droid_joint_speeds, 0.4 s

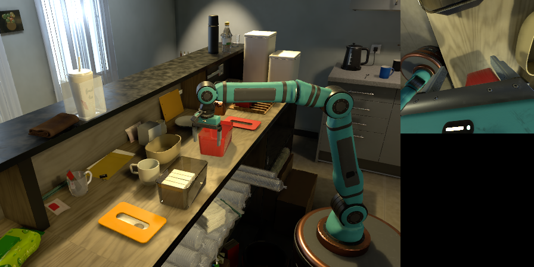R joints -12 11 78 0 91 116, 759 144 140, 0 1 -100, 97 -24 0, 102. Base. Camera 553 1386 774, 17 -89 -43, -98 -18 -2

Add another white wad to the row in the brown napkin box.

[0.32, -0.16, 0.20, 0.00, -0.05, -0.31, 0.07, 0.000, 0.000, 0.000]
